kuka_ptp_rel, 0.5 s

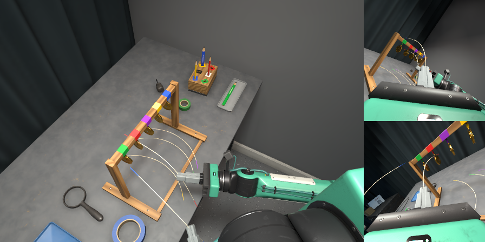R joints 19 1 -73 83 -33 4 -102, 386 309 191, 27 96 1, 86 -24 -44, 0. L joints -24 58 -68 116 -112 -98 -31, 215 308 224, 95 10 29, -3 -91 41, 0. Torso joints 860. Camera 54 366 964, 58 -11 -81, -17 -98 1

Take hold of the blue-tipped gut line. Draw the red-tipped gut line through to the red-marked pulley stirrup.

R: PTP_REL {A1 30.64, A2 -7.57, A3 -22.00, A4 -7.53, A5 29.44, A6 -13.41, A7 15.28}
L: PTP_REL {A1 -0.15, A2 0.04, A3 -0.07, A4 -0.01, A5 -0.20, A6 -0.20, A7 0.00}
